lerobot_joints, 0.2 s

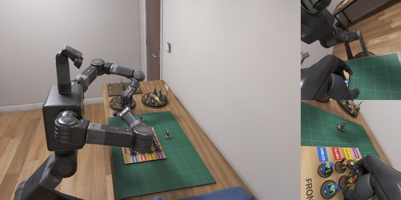R joints 83 14 -96 113 44 -67 63, 382 102 44, 2 -1 -100, 71 70 1, 22, tips 15 21 124, 15 73 125, 6 43 72, -10 40 65, -22 40 58. L joints 117 63 -118 97 131 -101 -119, 353 332 145, 0 0 -100, 88 48 0, 22, tips 14 -21 124, 15 -73 126, 6 -43 74, -10 -40 66, -22 -39 60. Torso joints 266. Base. Camera 185 -1206 875, 19 89 -41, 98 -22 -1
{"right_j1.pos": 83.2, "right_j2.pos": 13.9, "right_j3.pos": -96.0, "right_j4.pos": 112.8, "right_j5.pos": 43.9, "right_j6.pos": -67.2, "right_j7.pos": 62.7, "right_grip.pos": 23, "right_thumb_x.pos": 15.3, "right_thumb_y.pos": 20.8, "right_thumb_z.pos": 124.4, "right_index_x.pos": 15.2, "right_index_y.pos": 73.0, "right_index_z.pos": 125.4, "right_middle_x.pos": 6.5, "right_middle_y.pos": 43.4, "right_middle_z.pos": 72.4, "right_ring_x.pos": -9.9, "right_ring_y.pos": 40.4, "right_ring_z.pos": 64.8, "right_little_x.pos": -22.1, "right_little_y.pos": 39.9, "right_little_z.pos": 58.5, "left_j1.pos": 116.7, "left_j2.pos": 62.7, "left_j3.pos": -117.7, "left_j4.pos": 97.2, "left_j5.pos": 131.4, "left_j6.pos": -100.7, "left_j7.pos": -119.4, "left_grip.pos": 23, "left_thumb_x.pos": 14.4, "left_thumb_y.pos": -20.8, "left_thumb_z.pos": 124.4, "left_index_x.pos": 15.4, "left_index_y.pos": -73.2, "left_index_z.pos": 125.7, "left_middle_x.pos": 6.1, "left_middle_y.pos": -43.1, "left_middle_z.pos": 73.7, "left_ring_x.pos": -10.2, "left_ring_y.pos": -39.8, "left_ring_z.pos": 66.1, "left_little_x.pos": -21.6, "left_little_y.pos": -38.9, "left_little_z.pos": 59.6, "t1.pos": 265.9, "forward.pos": 0.0, "left.pos": 0.0, "turn_left.pos": 0.0}

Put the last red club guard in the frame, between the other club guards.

{"right_j1.pos": 83.2, "right_j2.pos": 13.9, "right_j3.pos": -96.0, "right_j4.pos": 112.8, "right_j5.pos": 43.9, "right_j6.pos": -67.2, "right_j7.pos": 62.7, "right_grip.pos": 24, "right_thumb_x.pos": 15.7, "right_thumb_y.pos": 21.0, "right_thumb_z.pos": 124.4, "right_index_x.pos": 15.4, "right_index_y.pos": 73.1, "right_index_z.pos": 125.2, "right_middle_x.pos": 6.5, "right_middle_y.pos": 43.5, "right_middle_z.pos": 74.0, "right_ring_x.pos": -10.0, "right_ring_y.pos": 40.5, "right_ring_z.pos": 65.6, "right_little_x.pos": -21.1, "right_little_y.pos": 38.9, "right_little_z.pos": 59.5, "left_j1.pos": 116.7, "left_j2.pos": 62.7, "left_j3.pos": -117.7, "left_j4.pos": 97.2, "left_j5.pos": 131.4, "left_j6.pos": -100.7, "left_j7.pos": -119.4, "left_grip.pos": 23, "left_thumb_x.pos": 14.6, "left_thumb_y.pos": -21.0, "left_thumb_z.pos": 124.4, "left_index_x.pos": 15.3, "left_index_y.pos": -73.0, "left_index_z.pos": 125.7, "left_middle_x.pos": 5.8, "left_middle_y.pos": -43.4, "left_middle_z.pos": 73.7, "left_ring_x.pos": -10.3, "left_ring_y.pos": -39.7, "left_ring_z.pos": 66.2, "left_little_x.pos": -20.6, "left_little_y.pos": -38.8, "left_little_z.pos": 59.1, "t1.pos": 265.9, "forward.pos": 0.0, "left.pos": 0.0, "turn_left.pos": 0.0}
